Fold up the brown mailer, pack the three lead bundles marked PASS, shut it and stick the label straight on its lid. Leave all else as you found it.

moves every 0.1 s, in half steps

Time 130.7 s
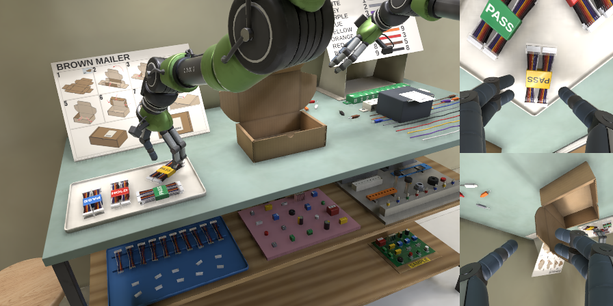C528 R576557489432572516476499403051t500465645i512534647m488532646e635514380 L454595435503600505415500553060t500539646i512462646m488462647e518512359

hold
L499518497500496500500t500495500i500505500m500505500
L494534498500494500500t500488500i500512500m500512500
L494540498500494500500t500488500i500512500m500512500
L496532499t500488500i500512500m500512500
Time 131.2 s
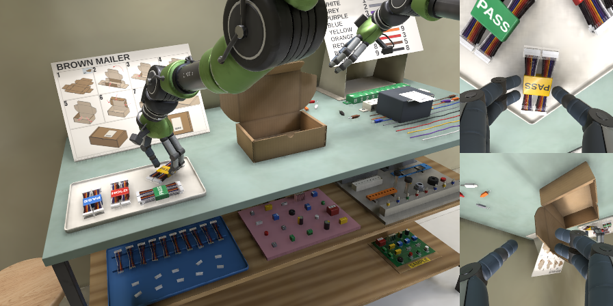C528 R576557489432572516476499403051t500465645i512534647m488532646e635514380 L453600435503600505414500551042t500530646i512471647m488471647e517511361

L501520498t500497500i500502500m500502500
Lt500495499i500505499m500504499
hold
hold
hold
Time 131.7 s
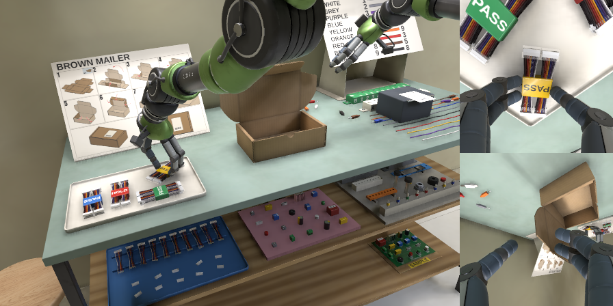C528 R576557489432572516476499403051t500465645i512534647m488532646e635514380 L453601435502600505414499551038t500528645i512472646m488473646e516511362

hold
hold
L498506499
L491504501
L488504505
L486506506
